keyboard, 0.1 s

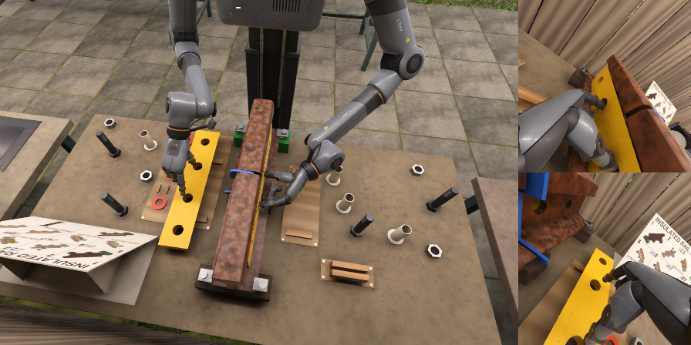R -230 713 411, -1 100 -4, -27 -4 -96, 66, tips 17 -10 123, 29 101 125, 6 44 75, -13 41 67. L 6 679 350, -98 18 10, 6 -19 98, 54, tips 9 2 124, 28 -94 125, 6 -44 67, -14 -58 114. Base. Camera 795, 0 86 51, 100 0 0

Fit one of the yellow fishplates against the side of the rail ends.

R> x1 L> x15
